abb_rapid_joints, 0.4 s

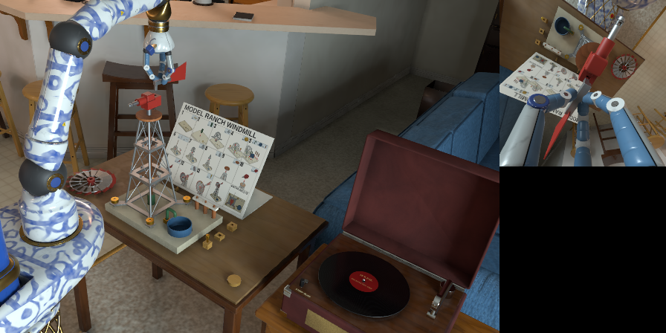R joints 14 15 7 69 -2 97 -84, 494 -68 476, 0 0 -100, 23 97 0, 6, tips 0 -18 146, 5 5 146, -6 5 146. Torso joints 538. Base. Camera -702 -831 1009, 81 30 -51, 39 -92 8
MoveAbsJ [14.3,15.0,7.0,68.6,-1.7,96.6,-84.3], vmax, fine, tool0;
g_MoveTo 5.8;
Set_thumb [0.0,-18.0,146.5];
Set_index [5.2,4.7,145.8];
Set_middle [-6.2,4.7,145.6];
Set_torso [538.3];
Set_base [0.0,0.0,0.0];

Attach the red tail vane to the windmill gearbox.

MoveAbsJ [14.2,14.6,7.1,70.7,-1.4,94.8,-84.1], vmax, fine, tool0;
g_MoveTo 0.0;
Set_thumb [0.0,-4.7,139.9];
Set_index [-8.4,-5.6,135.7];
Set_middle [7.2,-4.7,135.8];
Set_base [-0.2,-0.2,0.0];
